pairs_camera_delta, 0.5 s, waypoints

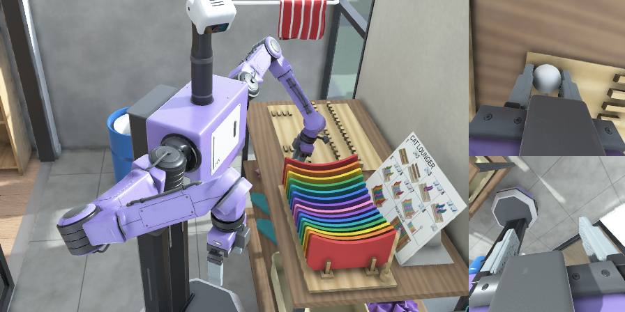R -18 237 1079, -3 81 59, -41 52 -75, 94. L 257 32 2036, -29 79 54, -12 -59 80, 41. Base. Camera 1244, 4 -81 -59

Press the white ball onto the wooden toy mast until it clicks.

R: position x=+0 y=+0 z=+0 | L: position x=+17 y=-60 z=-90 rotation rx=+0.1 ry=-4.6 rz=-3.2 grip=-9 | base forward=+0 left=+0 turn_left=+0.0
